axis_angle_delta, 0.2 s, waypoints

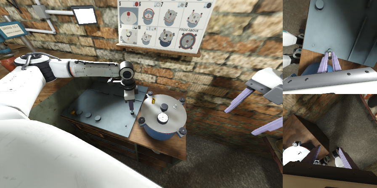R 440 -216 268, 0 0 -100, -66 -75 0, 80. L 434 237 89, 0 -1 -100, 85 52 -1, 14. Base. Head 25 46. Camera 143 34 567, 63 29 -72, 42 -91 0

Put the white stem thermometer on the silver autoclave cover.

right rotation: -0.11 0.05 0.99 0.1
left position: 0.0 0.0 0.5; gripper: 0.7
base: 0.0 0.0 0.0
